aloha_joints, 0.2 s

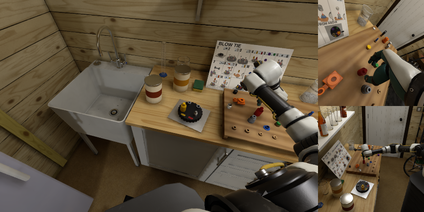R joints 4 65 84 28 -102 104, 314 -695 1036, 0 -1 -100, -40 -92 1, 41, tips 15 19 124, 24 74 125, 6 75 125, -10 40 66, -21 39 59. Torso joints 447. Base. Head -21 48. Camera 62 -35 1548, 62 -24 -75, -36 -93 0
[0.066, 1.136, 1.464, 0.496, -1.773, 1.811, 0.42, 0.015, 0.019, 0.124, 0.024, 0.074, 0.125, 0.006, 0.075, 0.125, -0.010, 0.040, 0.066, -0.021, 0.039, 0.059, 0.447, 0.000, 0.000, 0.000, -0.367, 0.839]

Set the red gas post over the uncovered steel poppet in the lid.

[0.089, 1.107, 1.447, 0.472, -1.798, 1.817, 0.42, 0.014, 0.019, 0.124, 0.024, 0.074, 0.125, 0.006, 0.074, 0.125, -0.010, 0.040, 0.066, -0.022, 0.039, 0.059, 0.447, 0.000, 0.000, 0.000, -0.367, 0.839]
